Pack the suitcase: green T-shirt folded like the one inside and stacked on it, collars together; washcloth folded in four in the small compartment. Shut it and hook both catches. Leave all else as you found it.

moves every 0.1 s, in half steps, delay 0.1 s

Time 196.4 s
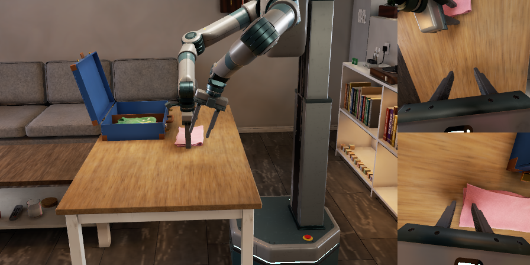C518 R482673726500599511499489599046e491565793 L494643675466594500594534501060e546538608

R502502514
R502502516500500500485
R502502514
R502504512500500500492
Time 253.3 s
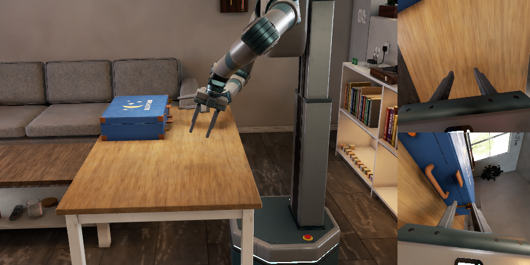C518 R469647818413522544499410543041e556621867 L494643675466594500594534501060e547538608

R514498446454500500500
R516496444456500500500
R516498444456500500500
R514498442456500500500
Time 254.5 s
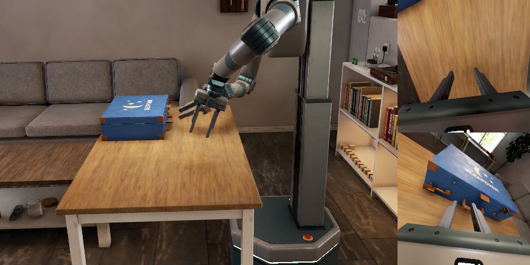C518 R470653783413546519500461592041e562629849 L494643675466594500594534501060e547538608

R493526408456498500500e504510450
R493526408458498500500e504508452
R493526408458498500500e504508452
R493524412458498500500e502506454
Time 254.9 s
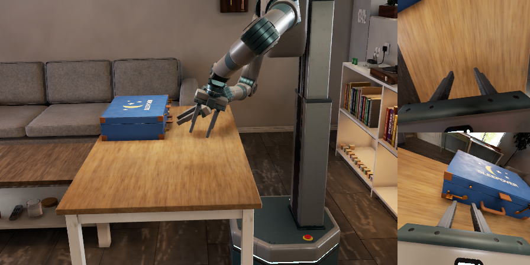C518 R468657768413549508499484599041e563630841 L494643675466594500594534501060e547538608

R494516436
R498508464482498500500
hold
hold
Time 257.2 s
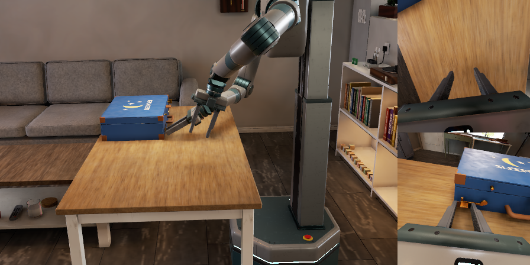C518 R456666758413550500499500600041e556630832 L494643675466594500594534501060e547538608

R502498502500500500496
hold
R502498500498500500496
hold
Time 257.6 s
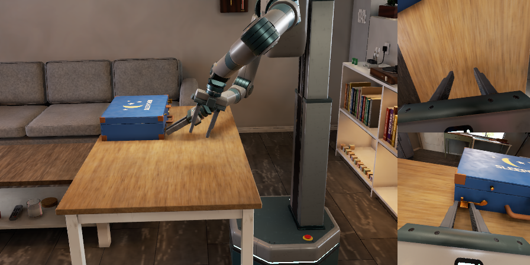C518 R456666758413550500499500600034e556630832 L494643675466594500594534501060e547538608

R502498500500500500496
R502498502
R502498502500500500496
hold
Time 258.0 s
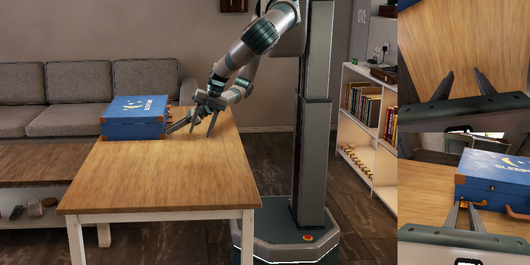C518 R456666758414550500500500600026e556630832 L494643675466594500594534501060e547538608

R502498500500500500496
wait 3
R502494500494500500500
R502492498486500500500
R502486498476500500500
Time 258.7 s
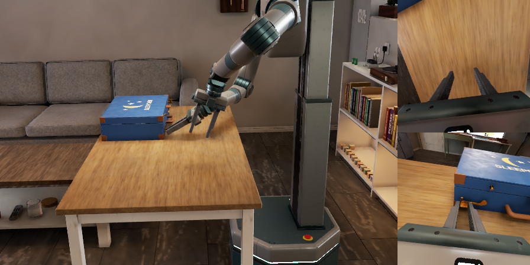C518 R456666758414550499500501600025e556630832 L494643675466594500594534501060e547538608

R502482498470500500500
R502480498464500500500
R502478500462500500500
R502478500462498502500e514498534
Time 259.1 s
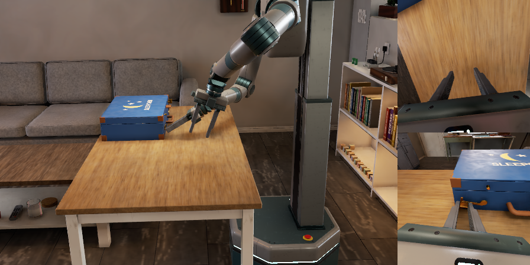C518 R456664757414550491500517598025e558630835 L494643675466594500594534501060e547538608

R502478502462498502500e512498534
R502478502462500502500e514498534
R502478504462500500500e516500532
R502478506462500500500
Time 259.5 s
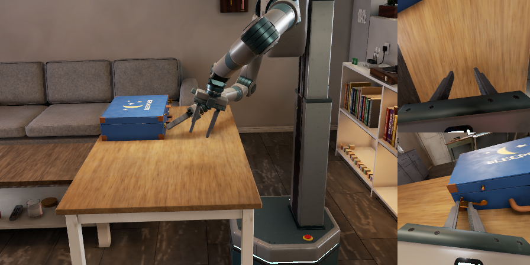C518 R456661757414547481500537593024e561630841 L494643675466594500594534501060e547538608

R502478506462500500500
R502478508462500500500
R502478508462500502500
R502480510462500502500
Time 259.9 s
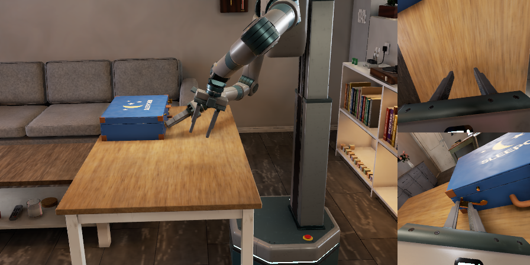C518 R456658758414542472500556583025e564630845 L494643675466594500594534501060e547538608

R502480510462500502500
R502480512462500500500e526500520
R502482514462500500500e526500518
R502482514462500500500e528500514
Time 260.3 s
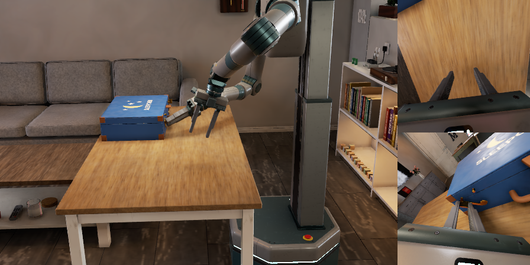C518 R456655759414535463500572569024e569630848 L494643675466594500594534501060e547538608

R502482516464500500500e532502506
R502484516464500500500e536504502
R502484518464502500500e538506496
R502486518462502500500e538506490
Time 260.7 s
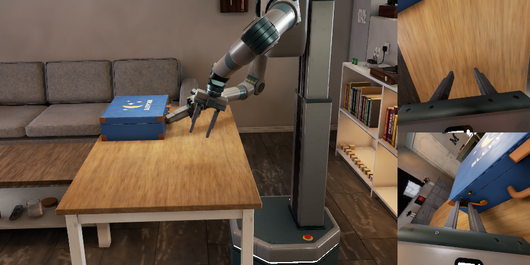C518 R456652761414527456500585553024e574630850 L494643675466594500594534501060e547538608

R502486518462502500500
R502488520462502500500
R504488520464502500500
R504490520464502500500
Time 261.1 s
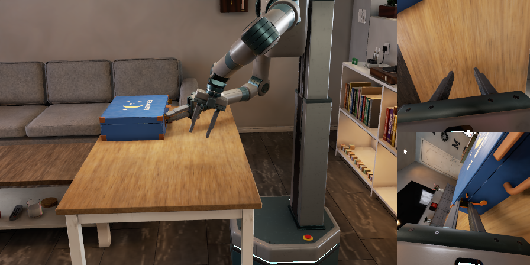C518 R456650764414517452500594534024e580631848 L494643675466594500594534501060e547538608

R504490520464502500500
R502490522462502500500
R502492522464502500500
R502494520466502500500
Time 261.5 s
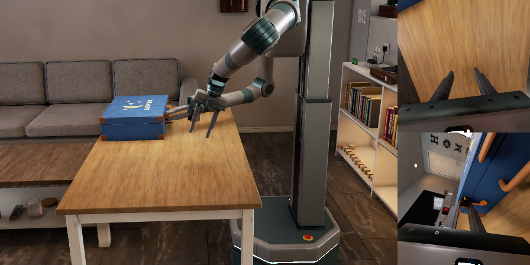C518 R456649766414507450500599514024e586632844 L494643675466594500594534501060e547538608

R502494518472502500500
hold
R502498508490500500500
hold
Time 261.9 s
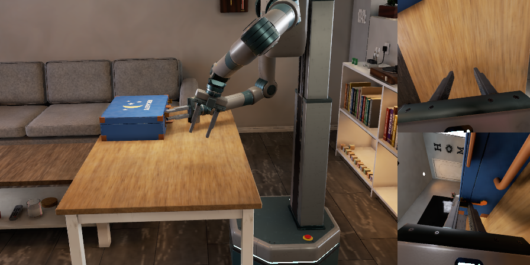C518 R456648768414499449500600499025e589633840 L494643675466594500594534501060e547538608

hold
hold
hold
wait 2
R502498504500502500517
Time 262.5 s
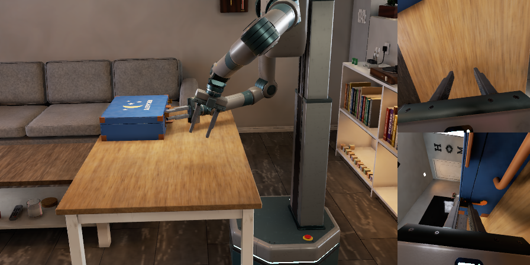C518 R456648768414499449500600498025e589633840 L494643675466594500594534501060e547538608

hold
R502498500
hold
R508498502
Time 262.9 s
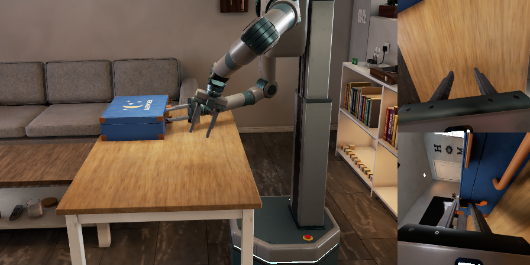C518 R456648769414499450500600498042e589633839 L494643675466594500594534501060e547538608

R518496510
R530496516500500500503
R536496520
R538496522
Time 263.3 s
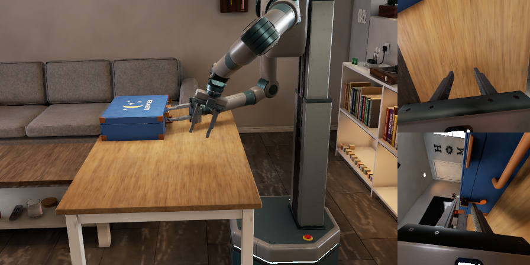C518 R458648770414499450500600498045e591633840 L494643675466594500594534501060e547538608

R538496522
R532496520
hold
hold
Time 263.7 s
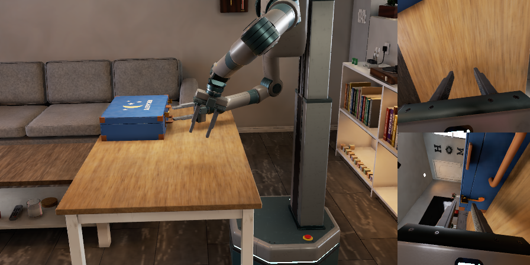C518 R464648773414499450500600498045e597632843 L494643675466594500594534501060e547538608

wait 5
R502498504
hold
hold
R512492516514500498511 L502498502500500500508
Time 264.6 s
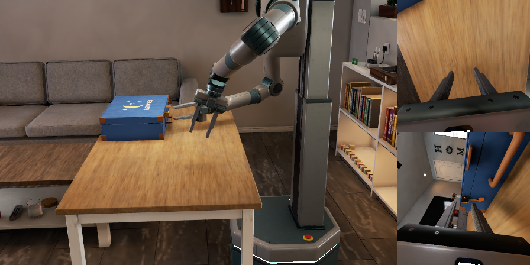C518 R464648774414499450500600498045e598632844 L494643675466594500594534501060e547538608

R522484530528498494522 L502498502500500500517
R532476542540498492500
R536474548544498492510e477462634 L502496502500500500508
R538474550546500492500e467456632
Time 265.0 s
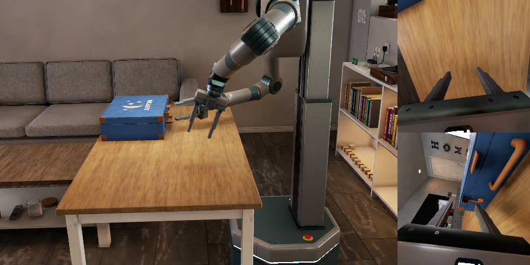C518 R467646777414507450502599510067e597630854 L494643675466594500594534501077e547538608

R536474552546500494510 L502498502500500500509
R536472552546500494500
R536472554546498492511 L502498502500500500508
R538472554546498492500
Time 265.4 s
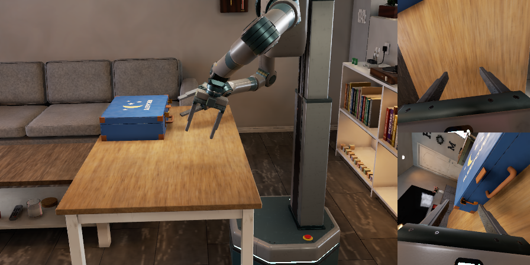C518 R472642785414523454506594534086e592623873 L494643675466594500594534501094e547538608

R538474554546498492510 L502498502500500500509
R538474554546498492500
R538474554548500492510e456460558 L502498500498500502508
R538472554548500492500
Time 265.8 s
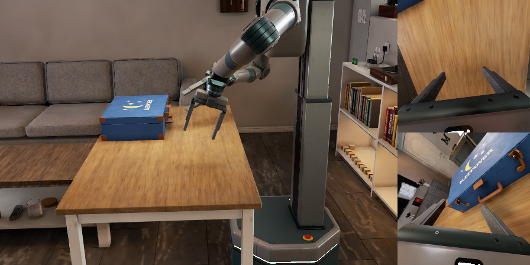C518 R478638793416537461510582557107e586615887 L494643675466594500594534501111e547538608

R538472554548500492510 L502498502500500500509
R536472554546500492500
R536472552544498492500
R528480540532498494500
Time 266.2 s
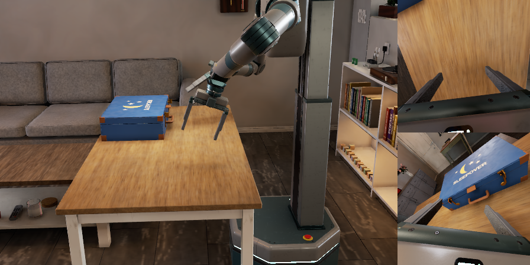C518 R483634801418550472513564576127e580610894 L494643675466594500594534501128e547538608

hold
R506494510508500498500
hold
hold
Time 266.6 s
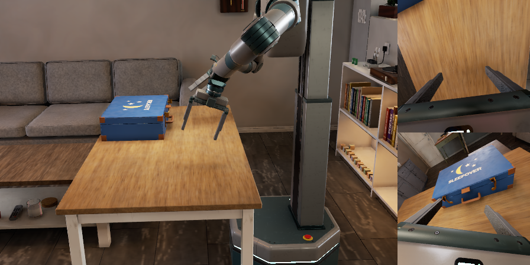C518 R486631806420555479513552584127e577608896 L494643675466594500594534501128e547538608

hold
L502498500
hold
hold
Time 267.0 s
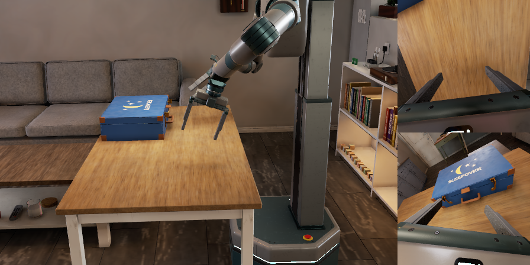C518 R486631806420556479514552585127e577608896 L494643675466594500594534501128e547538608

hold
hold
hold
hold
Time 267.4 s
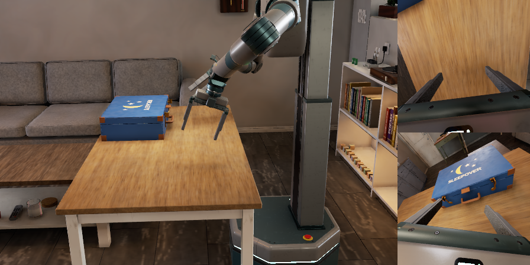C518 R486631806420556479514552585127e577608896 L494643675466594500594534501128e547538608

hold
hold
hold
hold
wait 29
done
